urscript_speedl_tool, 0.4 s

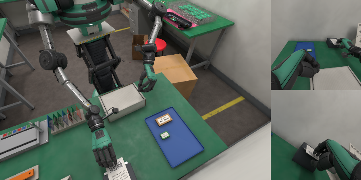R -109 611 129, 30 71 -64, 32 -70 -63, 20, tips 15 29 125, 21 64 126, 4 65 125, -13 65 122, -27 67 109. L 11 546 454, -54 74 -40, -59 1 81, 0, tips 13 -41 124, 22 -49 125, 4 -51 125, -12 -59 121, -28 -53 109. Base. Camera 692, -2 77 63, 100 3 0

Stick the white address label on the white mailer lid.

speedl(in_tool([-0.003, 0.016, 0.007, 0.00, -0.01, 0.01]), a=5) # right
rq_move(233) # right
set_thumb([0.000, 0.011, 0.000]) # right
set_index([0.000, -0.016, 0.000]) # right
set_middle([0.000, -0.013, 0.000]) # right
set_ring([0.000, -0.015, 0.000]) # right
set_little([0.000, -0.017, 0.000]) # right
speedl(in_tool([0.000, 0.000, 0.000, 0.00, 0.00, 0.00]), a=5) # left
rq_move(255) # left
set_thumb([0.000, 0.000, 0.000]) # left
set_index([0.000, 0.000, 0.000]) # left
set_middle([0.000, 0.000, 0.000]) # left
set_ring([0.000, 0.000, 0.000]) # left
set_little([0.000, 0.000, 0.000]) # left
set_base([0.000, 0.000, 0.000])
